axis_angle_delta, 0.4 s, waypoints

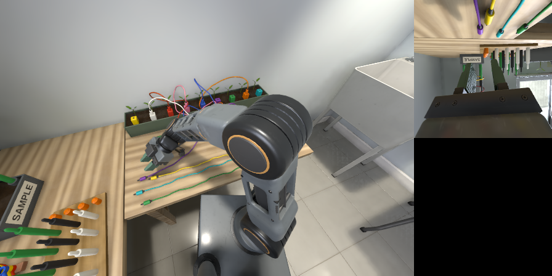R 256 403 110, -38 68 -63, -82 -56 -11, 32. Base. Head 1 53. Camera 14 168 603, 60 1 -80, 2 -100 0

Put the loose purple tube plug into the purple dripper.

position: -1.0 2.5 -4.9; rotation: 0.37 0.76 -0.53 13.2
base: 0.0 0.0 0.0
